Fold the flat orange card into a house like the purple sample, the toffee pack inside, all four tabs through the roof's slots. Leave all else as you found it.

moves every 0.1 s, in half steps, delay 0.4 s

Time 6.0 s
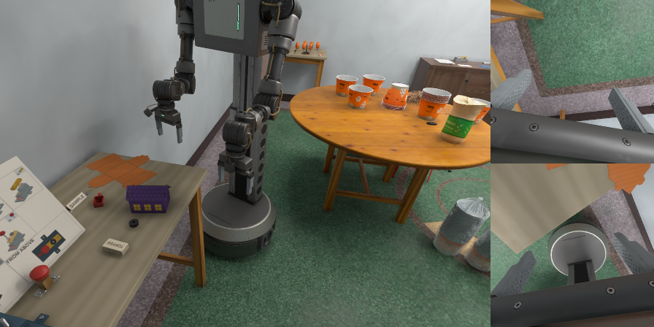C532 R423649529500600500417500556110e429610605 L497657454500600500583500444110e526607526

hold
B500500503
B500500509
B500500519
B500500530
L504500499 B500500539
B500500547
R503500500 L503500500 B500500555
L501500502 B500500562
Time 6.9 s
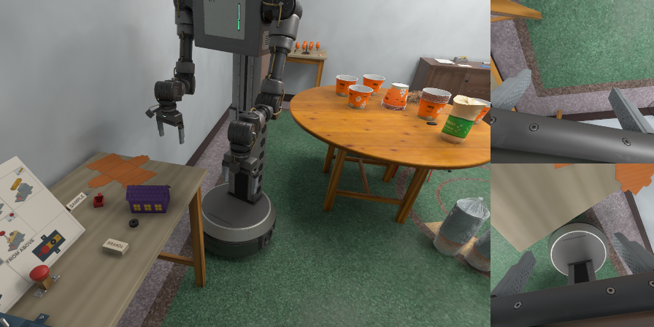C532 R428649525500600500414500552110e430610601 L505657455500600500586500448110e531607528

R503500500 B500500567
L501500502 B500500572
R502498499 B500500576
B500500579
L501500502 B500500581
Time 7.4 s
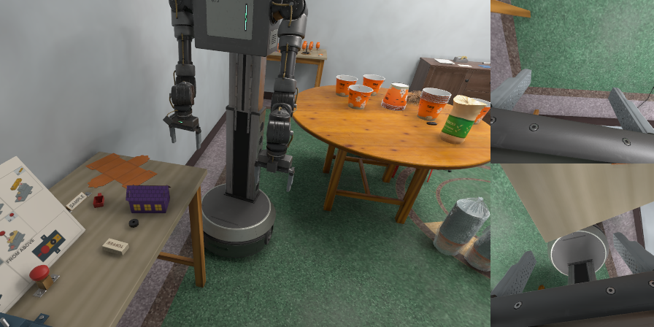C532 R449649513500600500405500532110e434610587 L540657460500600500595500468110e549607537

B500500583
B500500581
B500500580
B500500576
B500500572
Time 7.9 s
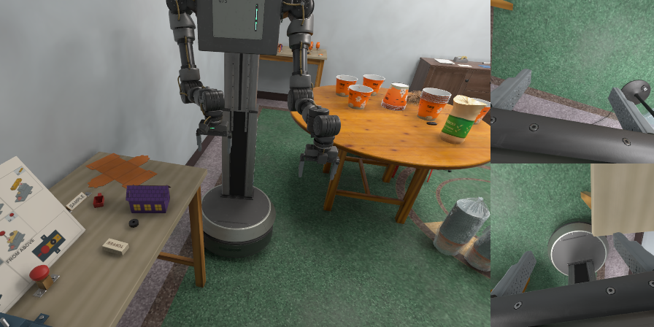C532 R478649503500600500400500506110e443610573 L580657477500600500600500494110e566607551

B500500566
L499498498 B500500560
B500500554
B500500545
R497500500 B500500537
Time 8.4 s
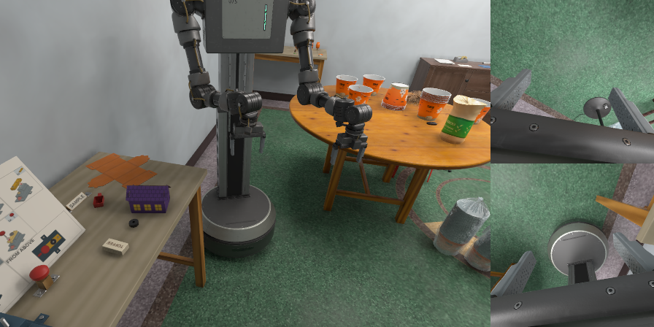C532 R511649502500600500403500478110e458610559 L616657506500600500597500522110e582607574

L497500500 B500500528
B500500519
L497500497 B500500509
R497500500
L497498497
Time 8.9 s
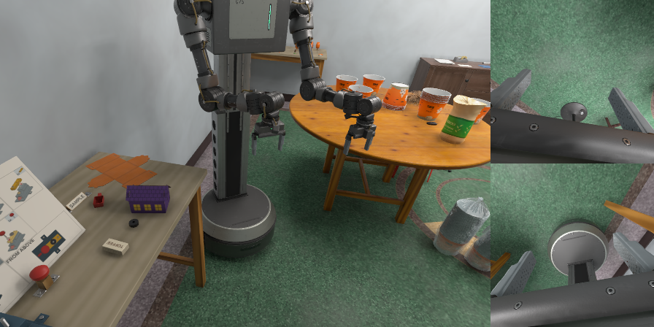C532 R531649506500600500408500461110e469610553 L633657528500600500592500539110e588607591

hold
R500500500
R500500500
hold
hold
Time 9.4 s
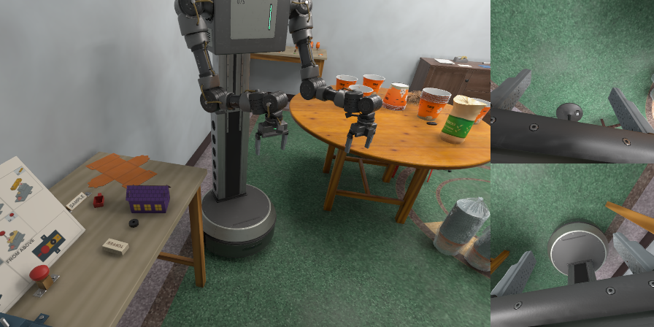C532 R533649507500600500409500458110e471610552 L635657531500600500591500541110e589607594

R495500491494494500500 L495496491496506495500
R490500480486486499500 L491494484489514491500
R486500469477480499500 L485492476484520485500
R484498464475476498500 L483490472481524482500
R481498461473474497500 L482488468480526480500
R483498459473474497500 L482488468480526480500
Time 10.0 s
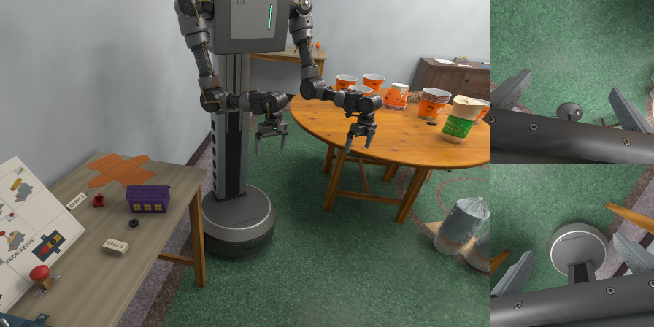C532 R532649506500600497410499456110e469611551 L634656530502600498592499539110e588607595

R484500461472474498500 L481488466480526480500
R484498461472474498500 L481488466480526480500
R484498461472474498500 L481488469479526482500
R484496461473474497500 L481486469479526482500
R484496461473474497500 L479486467480526480500
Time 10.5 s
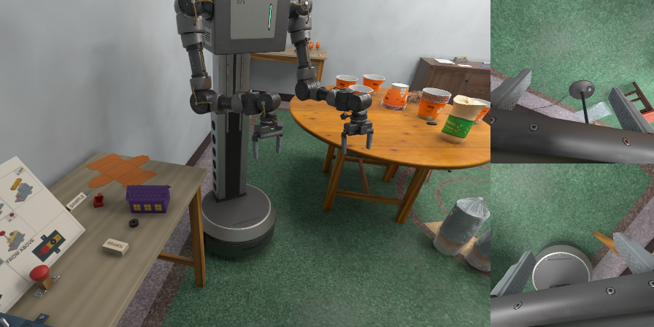C532 R529649498504597478420490441110e460611546 L631654524514597482597490522110e584610600

R485496462473474497500 L481486466480526480500
R487496461470472497500 L479488467480526480500
R487496464473474497500 L481486469479526482500
R486498469477478499500 L482488473483524483500
R489498475482482497500 L483490478485518486500
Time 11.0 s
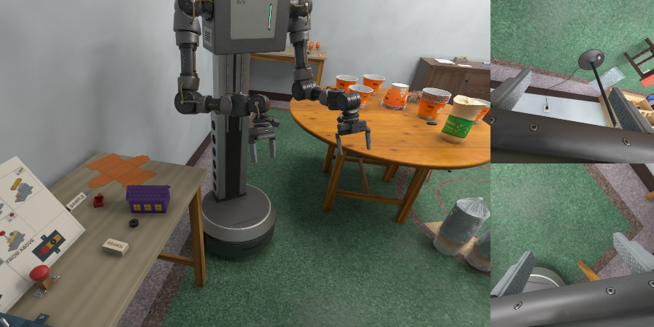C532 R525648488513589457435475428110e444609536 L626650515524589462597475502110e581613606

R494498487489488499500 L492494488491510492500
R498500494 L497498497
hold
hold
hold
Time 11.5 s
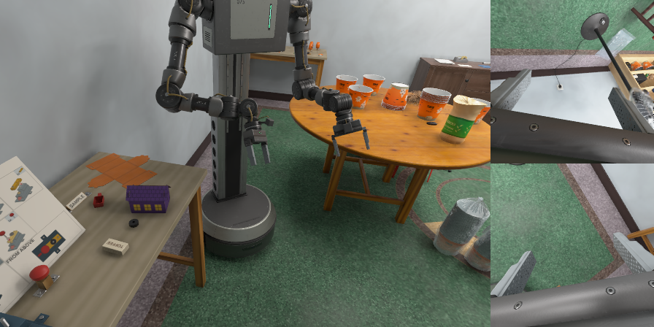C532 R522647479525578442449460424110e431598520 L621647508527578443591460488110e582613612

Le515498502
Le547490512
L502500499e577482518
Le588476516
Le589470510
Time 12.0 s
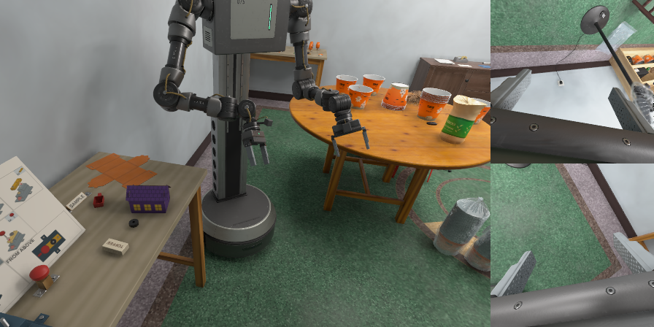C532 R521647479527577442451458423110e430597518 L621647508527576441590459487110e582614613

Le585464505
Le582460500
Le581456495
Le579452489
Le575448485
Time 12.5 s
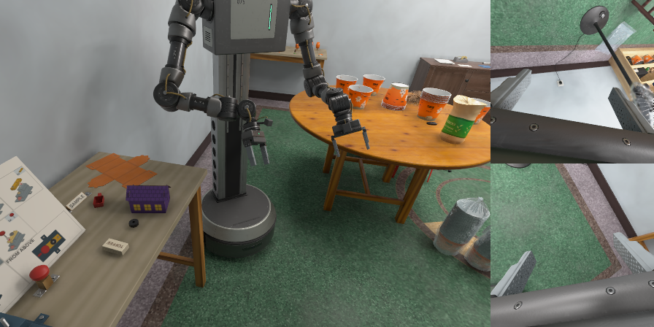C532 R521647479527577442451458423110e430597518 L621647507527576441590458487110e599609617

Le568446480
Le564444476
Le557442471
Le552440468
Le546440465
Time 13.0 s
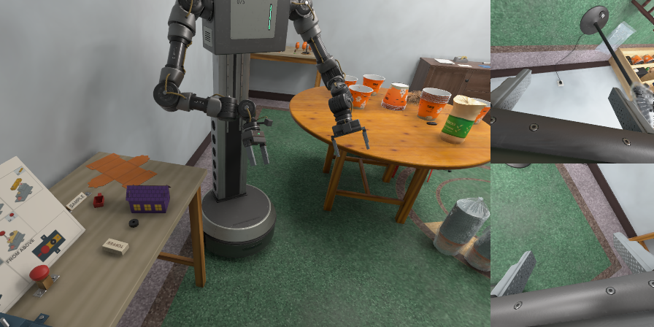C532 R521647479527577442451459423110e430597518 L621647507527576441590458487110e619598615

L498500501e542440463
Le537442460
Le531440459
Le525440456
Le522438452
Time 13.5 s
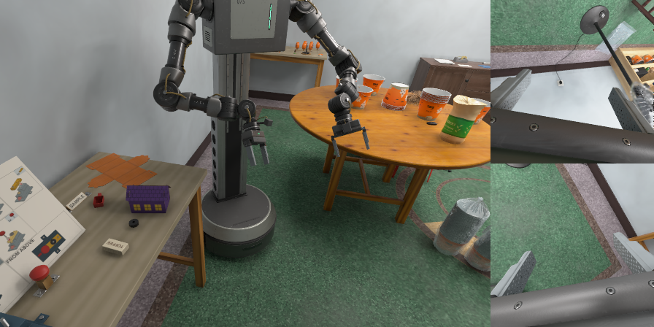C532 R521647479527577442451459423110e430597518 L621647507527576441590458487110e634583608

Le516442451
Le512440450
Le506440447
L500500500e502450453
Le500470473
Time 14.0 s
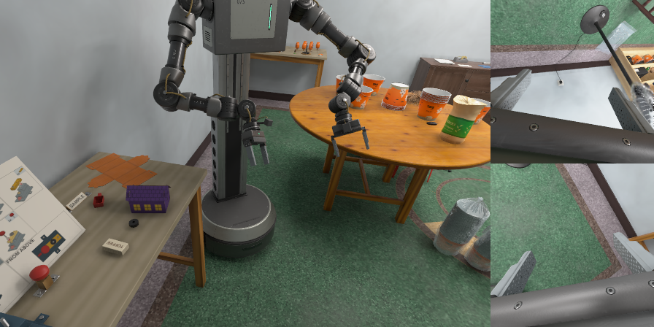C532 R521647479527577442451459423110e430597518 L621647507527576441590458487110e641568597

hold
hold
hold
R501498502e500486482
Re503470460
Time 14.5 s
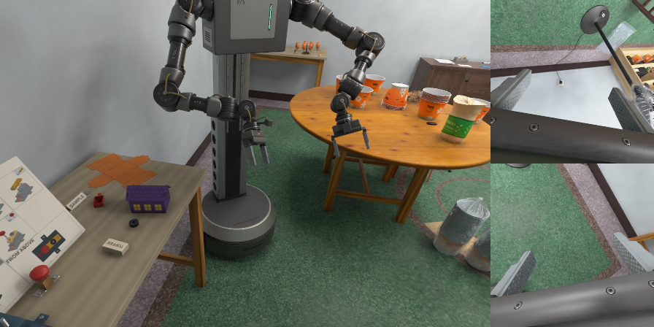C532 R521647479527577442451459423110e430597518 L621647507527576441590458487110e643555586

Re505458448
Re509454447 L500500500
Re515454447
Re520452450
Re524452452
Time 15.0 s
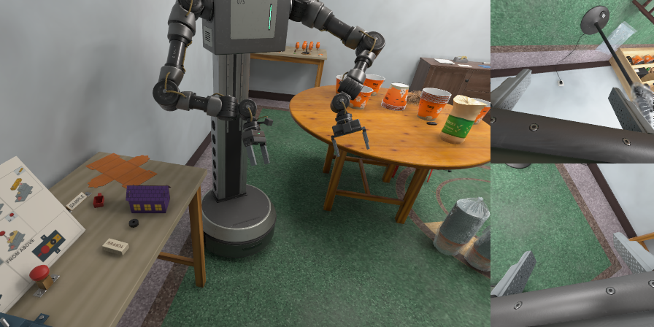C532 R522647479527577441451458423110e430594514 L621647508527576441590459487110e643555586

Re531448454
R500502500e537446454
Re544444456
Re551440458
Re556438461
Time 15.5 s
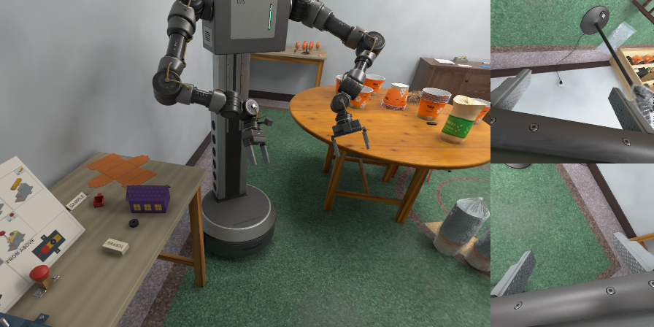C532 R521647479527576441451458423110e436579498 L621647508527576441590459487110e643555586

Re563434466
Re570432471
Re578430477
Re585430484
Re581436492
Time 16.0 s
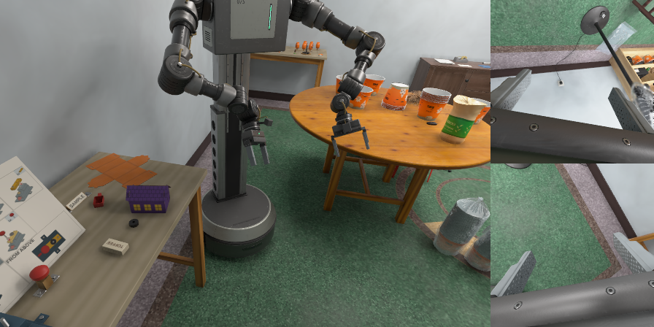C532 R521647479527576441451458423110e449563488 L621647508527576441590459487110e643555586

Re554460498
hold
hold
hold
hold
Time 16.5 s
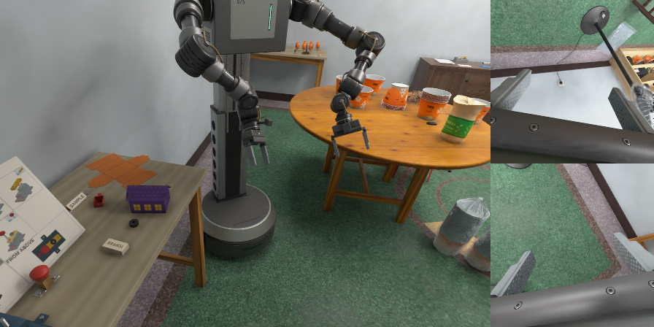C532 R522647479527576441451458423110e468548485 L621647507527576441590459487110e643555586

R500500500
Le498484486
Le495470470
Le493462461
Le491460460
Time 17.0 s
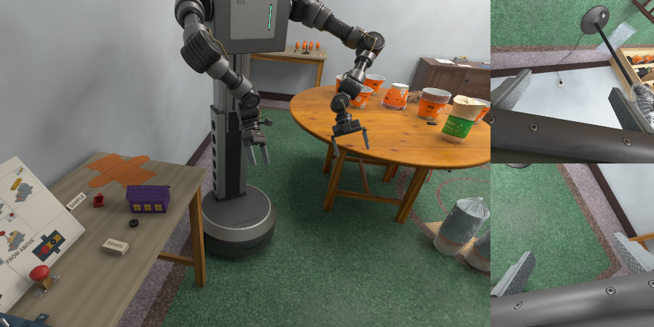C532 R521647479527577442451459423110e468547485 L621647507527576441590459487110e643555586

Le487462458
hold
Le494486484
hold
hold
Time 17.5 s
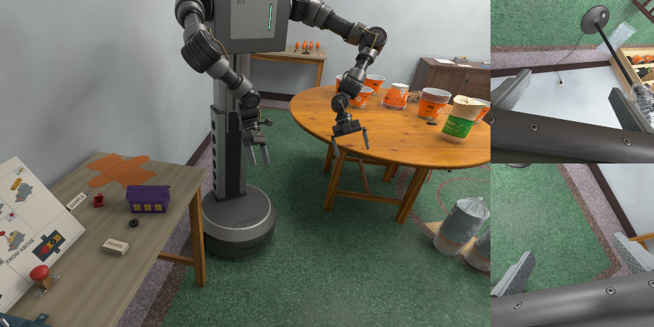C532 R521647479527577442451459423110e468547485 L621647507527576441590459487110e641549579

hold
R500498500 L499496498503502500500
R503486500504498502500e486496496 L492484491507508499500e504494505
R508472501508496503500e474488491 L484468482511516498500e508490503
R514450498514492507500 L475454474516526497500e506480500
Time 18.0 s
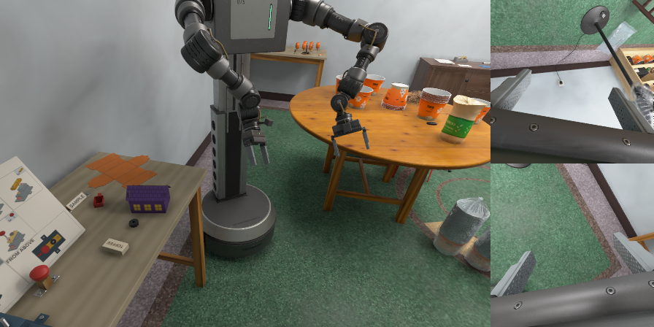C532 R522647479527577442451459423110e468547485 L621647508527576441590459487110e640545575

R518436500519488510500 L469442468520532498497e501462486
R523424499523486511500 L468438467521532497500
R524422500525484513500 L468436467523532496495
R526420499525484513500 L468438467523532496500
R524422500525484513500 L470436465524534497500
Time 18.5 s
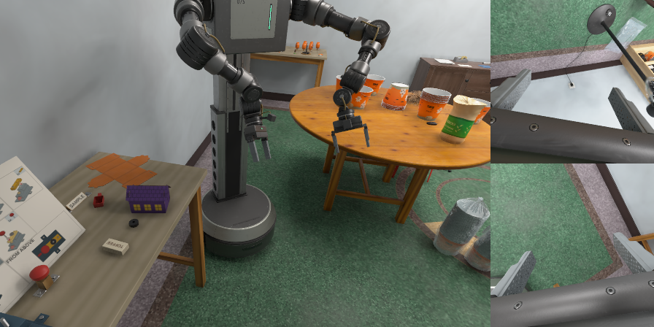C532 R524640479526581448456462419110e465545483 L617640504520581445587459471110e641543576

R524420500525486513500e507426499 L469438468524532497500
R523420499525486513500e513430502 L469438468521532497500
R523420501525486513500e512434505 L469438468521532497500
R523422501525486513500e518442508 L471438470521534497496
R524418500526484512500e521440511 L469436468523534496500
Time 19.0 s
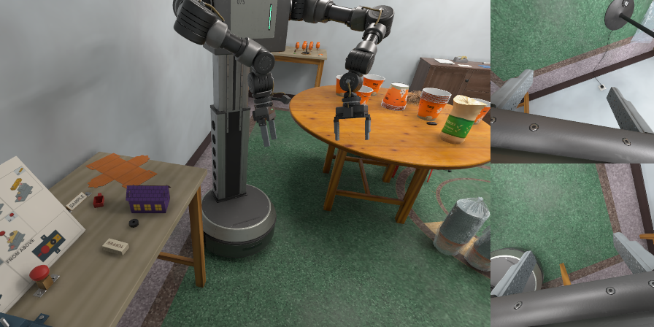C532 R530621479522593470471477407110e465526480 L609624495508591458573466440105e637529567

R521420500525484513500e526444514 L471438470523532496495
R521418500525486513500e538446519 L471436467524532497500
R521418500525486513500e545450524 L472436468523532496500
R521418500525486513500e552452529 L472436468523534496500
R520424501523486511500e559456534 L472438471521534497500
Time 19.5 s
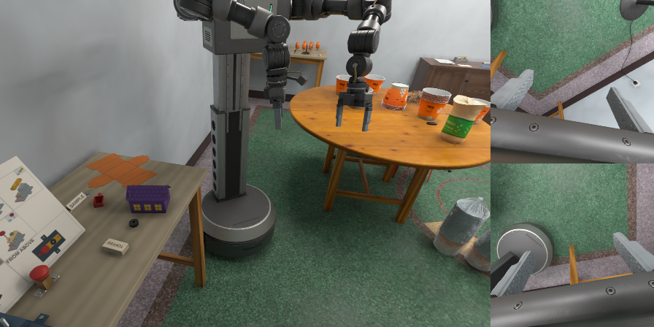C532 R535600478514599494485496401110e468510482 L602609487501597475551478417100e626515556

R517438501518488508500e554456535 L476444473520528498500
R513456502512492505500e542464530 L482456479516522497497
R507478502505496503500e524478519 L487474488509512498497
R501492502 L495488497503506500497
L501498502500500500500
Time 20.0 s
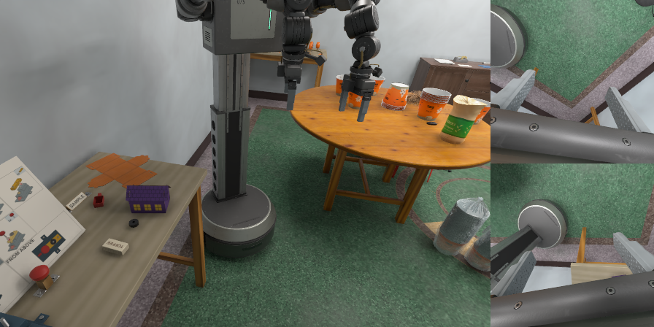C532 R541579478503599516498516401110e482495490 L595592479499600496522497403100e601503541

hold
hold
hold
hold
hold
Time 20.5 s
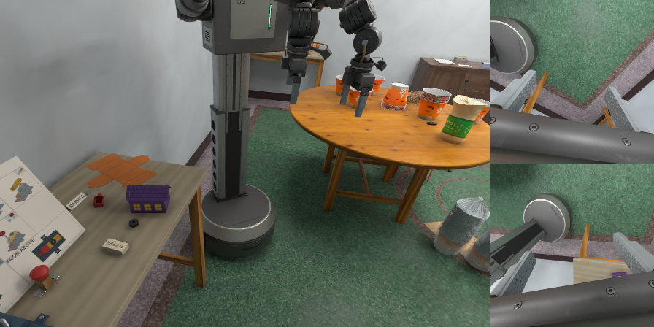C532 R542576479501598519499519402110e485492492 L593588477500600500517500401097e594503539

R500500500
B503500500
B512500500
B525500500
B537500500
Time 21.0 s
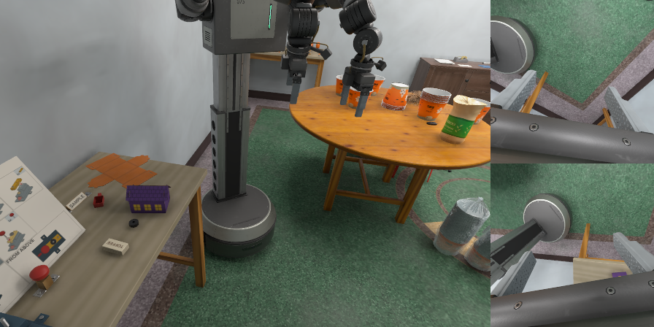C532 R541576479501598519499519402110e485492492 L593588477500600500517500401097e594503539

B546500500
B551500500
B553500500
B552500500
R497494508500500500500 B547500500
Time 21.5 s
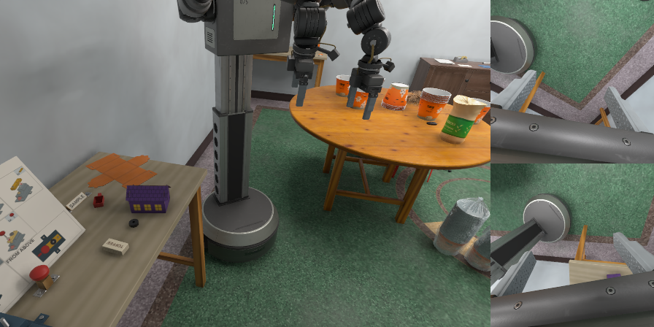C532 R546575469501598518499518402110e489492484 L598587467500600500517500401097e598503530

B538500500
R498498504 B527500500
B515500500
hold
hold
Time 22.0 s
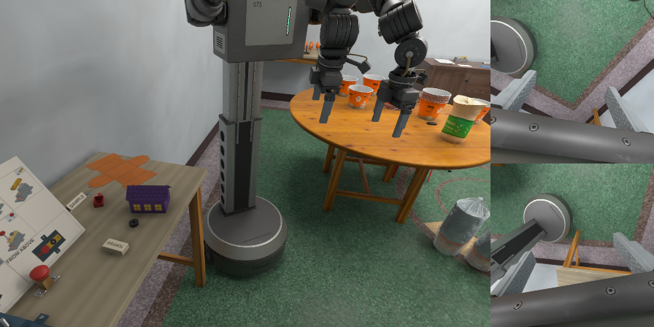C532 R558576443501598519499519402110e501492459 L610589441500600500517500401097e609503505

B501500500
B503500500
B504500500
B505500500
L502504496 B506500500
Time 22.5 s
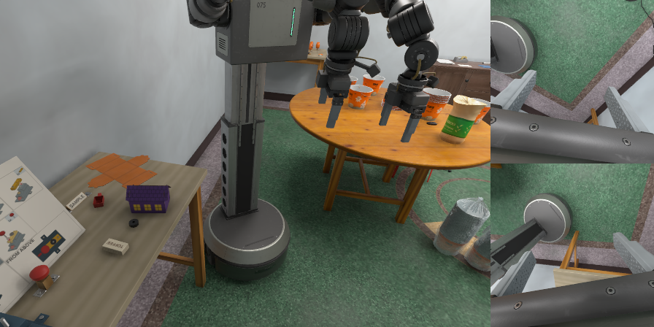C532 R560576438501598519499519402110e504492452 L612588437500600500517500401097e612503498

B506500500
B507500500
B507500500
B508500500
B509500500
